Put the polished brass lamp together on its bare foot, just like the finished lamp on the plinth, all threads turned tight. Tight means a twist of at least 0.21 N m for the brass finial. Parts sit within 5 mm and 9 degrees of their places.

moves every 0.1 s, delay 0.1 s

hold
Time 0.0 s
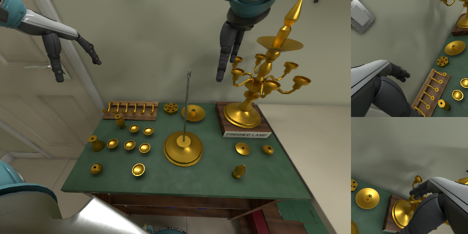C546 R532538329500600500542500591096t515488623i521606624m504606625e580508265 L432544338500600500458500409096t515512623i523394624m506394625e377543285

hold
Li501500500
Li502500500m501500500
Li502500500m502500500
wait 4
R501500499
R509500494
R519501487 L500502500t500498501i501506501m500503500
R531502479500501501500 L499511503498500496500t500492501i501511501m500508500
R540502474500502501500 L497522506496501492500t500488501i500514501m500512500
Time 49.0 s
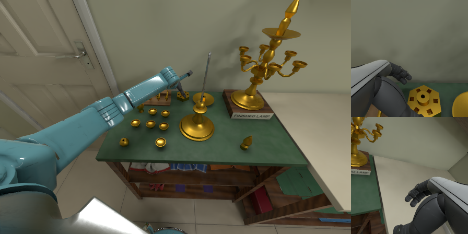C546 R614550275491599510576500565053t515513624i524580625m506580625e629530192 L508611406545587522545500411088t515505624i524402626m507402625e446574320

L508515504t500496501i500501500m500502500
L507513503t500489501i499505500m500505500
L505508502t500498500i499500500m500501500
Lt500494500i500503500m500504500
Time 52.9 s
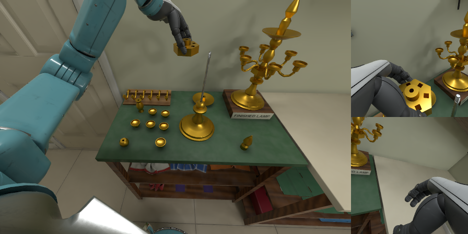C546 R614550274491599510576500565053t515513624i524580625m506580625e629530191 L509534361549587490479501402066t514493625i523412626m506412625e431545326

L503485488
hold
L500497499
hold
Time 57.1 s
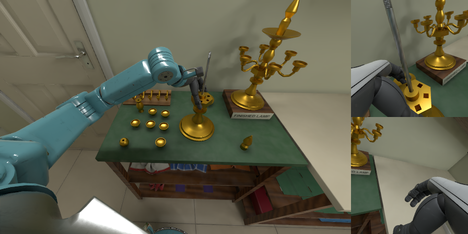C546 R614550274491599510576500565053t515513624i524580625m506580625e629530192 L526579350549587489473502404087t515504624i523401626m506403625e430570321

L492485502t500499500
L487476503
L484472503
L485477505500501502500t500494500i500504500m500505500
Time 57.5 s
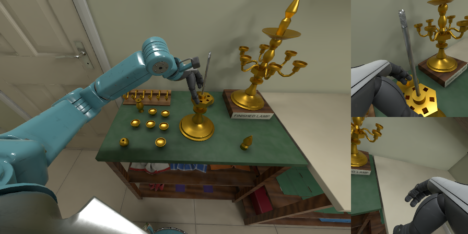C546 R614550274491599510576500565053t515513624i524580625m506580625e629530192 L523573351549587489473502404084t515503624i524404626m506403625e429567321

L488488507501503504500t500489500i500509500m500511500
L487500511502507507500t500488500i500510500m500512500
L482508517503510510500t500488500i500510500m500512500
L479510522505512512500t500489500i500510500m500512500
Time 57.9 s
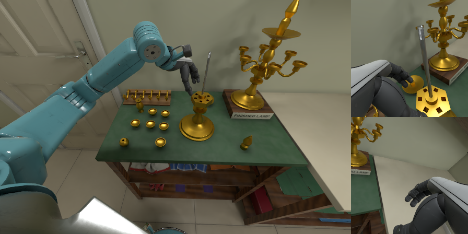C546 R614550274491599510576500565053t515513624i524580625m506580625e629530192 L516569355541590487467502406063t515492624i524414626m506414625e426563322

L479511523506514512500t500489500i500510500m500512500
L480512523506514512500t500490500i500511500m500512500
L482512523506514512500t500491500i500512500m500505500
L484511522507513511500t500492500i500507500m500506500
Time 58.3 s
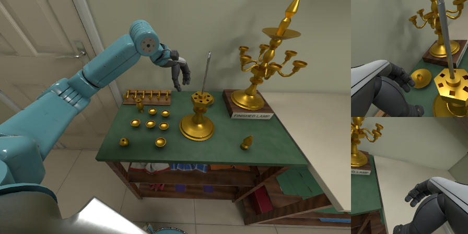C546 R614550274491599510576500565053t515513624i524580625m506580625e629530192 L507574364523597489449502414037t515479624i524427626m506429626e423560322

L486511520508514511500t500497500i500505500
L488512519509514511500m500501500
L490512518509514510500t501496499i500504499m500503499
L491512517510514509500t500498500i500501500m500501500
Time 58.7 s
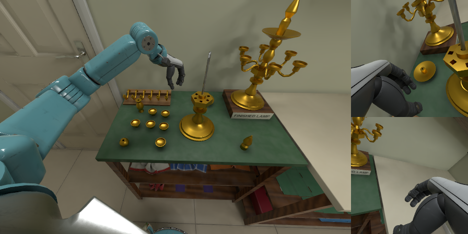C546 R614550274491599510576500565053t515513624i524580625m506580625e629530192 L501579373506600497432501426027t515475624i524433626m506432625e424558323

L491513517510514509500
L491513516510514509500i500499500
L493514515511514508500
L493514514511514507500
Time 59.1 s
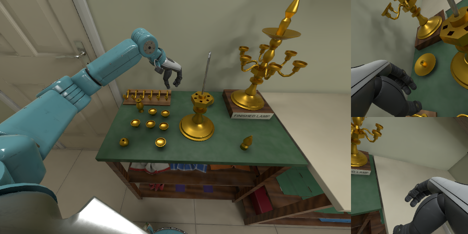C546 R614550274491599510576500565053t515513624i524580625m506580625e629530192 L497584381494599511418501442024t515473624i524434626m506433625e424558323

L492514514511514506500
L492514513511515506500
L493515512512515506500
L493514512512514505500
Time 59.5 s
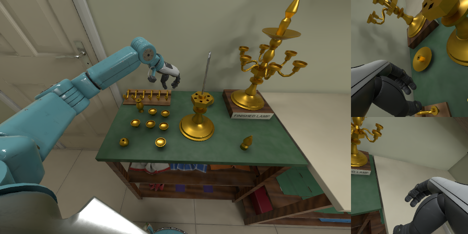C546 R614550274491599510576500565053t515513624i524580625m506580625e629530192 L493590387489595529408501461024t515473625i524434625m506433625e423560322

L493514513512514504500e492503496
L493514512512514503500e491503496
L493515511513514503500
L494515511513514502500
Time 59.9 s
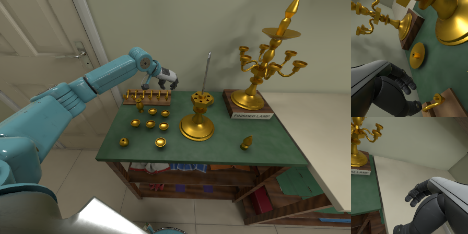C546 R614550274491599510576500565053t515513624i524580625m506580625e629530192 L491596393491588547402501480024t515473625i524434625m506433625e419562320

L495514511513515501500
L495512510511513501500
L497510507508510501500
L499507504505506500500
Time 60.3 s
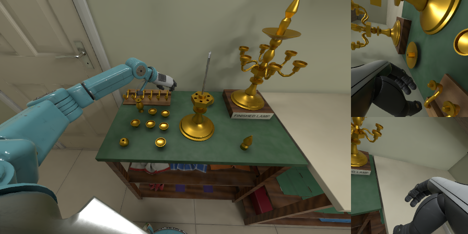C546 R614550274491599510576500565053t515513624i524580625m506580625e629530192 L489601398500579562400500500024t515473625i524434625m506433625e417565318

L500503502503503500500
hold
hold
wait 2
L500508506
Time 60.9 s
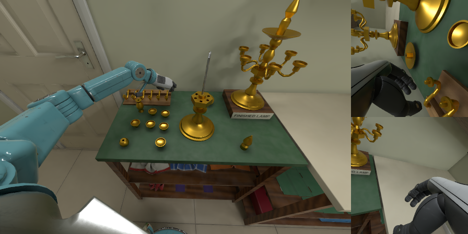C546 R614550274491599510576500565053t515513624i524580625m506580625e629530192 L489602399503576565400500504024t515473625i524434625m506433625e416566318

L501516512499500500500
L501519514
L501516513t500497500i500503500m500503500
L500514511t500496499i500502499m500502499
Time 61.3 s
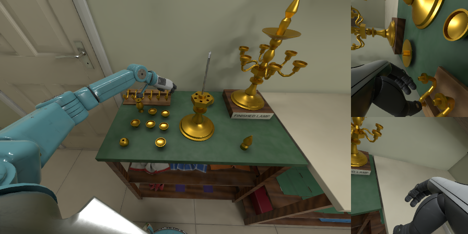C546 R614550274491599510576500565053t515513624i524580625m506580625e629530192 L489607402503577564400500504024t515473625i524434625m506433625e420568318

L500512510t500498500i500502500m500502500
L500507506t500497499i500502499m500502499
Lt501493498i499504499m500504499
Lt500499500i499500500m500501500
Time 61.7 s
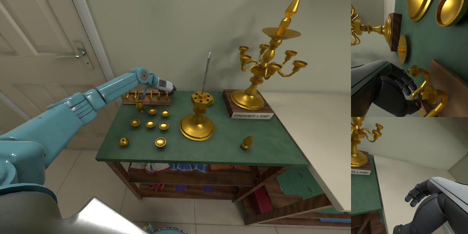C546 R614550274491599510576500565053t515513624i524580625m506580625e629530192 L489612406503577564400500504019t515470624i524436625m506436625e425569319

L500500500t500497499i500501500m500501499
Lt499500501i501501501m500503501
Li501503501
Lt500499501i500503501m500503501
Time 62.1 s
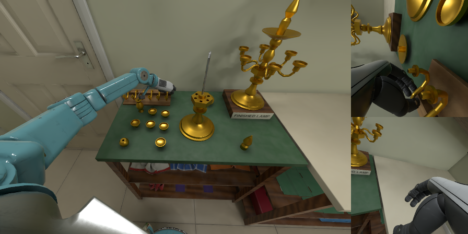C546 R614550274491599510576500565053t515513624i524580625m506580625e629530192 L489612406503577564400500504012t515466624i524439625m506439625e425569319

Lt500497501i500505500m500505500
Li500506500m500505500
Lt500495500i500506500m500505500
Lt500500499i500506500m500500499
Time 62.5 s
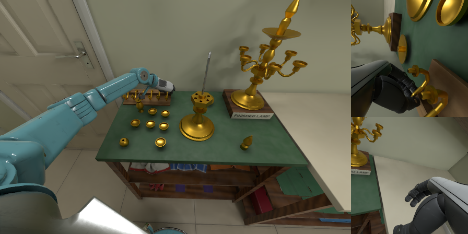C546 R614550274491599510576500565053t515513624i524580625m506580625e629530192 L489612406503577564400500504006t515465625i524444626m506444626e425569319

Lt500494498i499502499m500502499
Lt501489496i498504497m500505497
Lt502484495i498505497m499507497
Lt501486496
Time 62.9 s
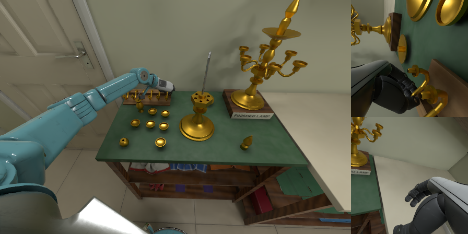C546 R614550274491599510576500565053t515513624i524580625m506580625e629530192 L489612406503577564400500504003t515463624i524446625m507445625e425569319

hold
hold
hold
L500490500
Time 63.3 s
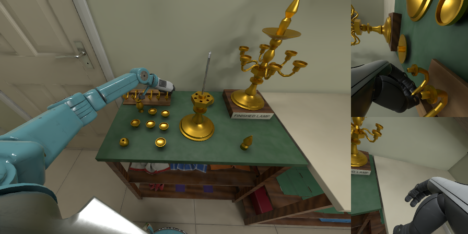C546 R614550274491599510576500565053t515513624i524580625m506580625e629530192 L489612406503577564400500504002t515462624i524446625m506445625e425569319

L500481500
L500474499
L501474498500502500500
L502478494499506501500
